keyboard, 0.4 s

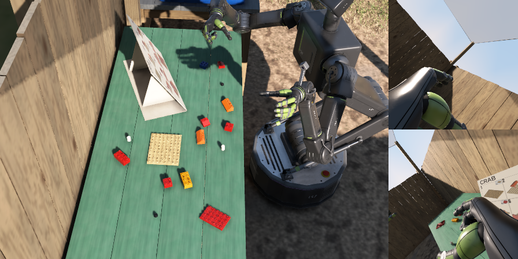R 125 1214 1595, 44 25 -86, -87 -13 -48, 53, tips 15 0 124, 15 93 125, 6 43 74, -10 40 66, -21 39 59. L 273 1122 1145, -95 -16 -27, -32 35 88, 96, tips 15 12 123, 21 -106 124, 4 -106 125, -13 -107 122, -28 -104 102. Base. Camera 1512, 1 74 67, 100 -2 0

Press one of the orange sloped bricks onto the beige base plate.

R> a4 f42 s13 i7 q14 j4
